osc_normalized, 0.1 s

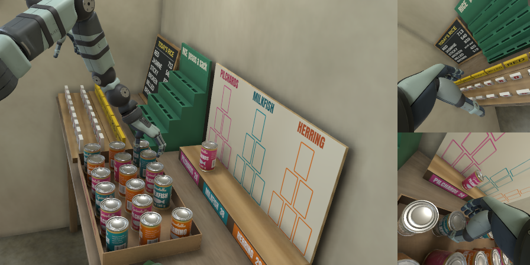R 514 -271 102, 1 -1 -100, 52 -85 1, 54, tips 13 6 104, 18 73 105, 3 73 105, -10 73 102. L 539 178 307, 0 0 -100, -100 0 0, 81, tips 13 10 103, 18 -89 104, 3 -89 105, -11 -90 102. Base. Camera -260 -990 669, 75 52 -42, 61 -79 11

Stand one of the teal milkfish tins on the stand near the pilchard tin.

[0.006, -0.001, -0.040, 0.000, 0.000, 0.000, -0.12, 0.000, 0.000, 0.000, 0.000, -0.009, 0.000, 0.000, -0.009, 0.000, 0.000, -0.011, 0.000, 0.000, 0.000, 0.000, 0.000, 0.000, 0.000, -1.00, 0.000, 0.000, 0.000, 0.000, 0.000, 0.000, 0.000, 0.000, 0.000, 0.000, 0.000, 0.000, 0.000, 0.000, 0.000]
